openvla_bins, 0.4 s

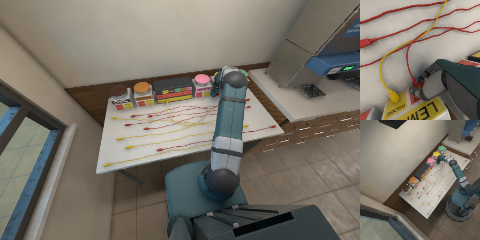R 319 -225 1009, 55 -14 82, -61 60 52, 8, tips 20 32 124, 17 65 126, 7 44 64. Base. Head -12 55. Camera 733, 0 -57 -82

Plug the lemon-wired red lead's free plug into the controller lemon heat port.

124 130 122 127 128 129 28 126 128 128 128 127 128 128 128 132 128 128 128 128 128
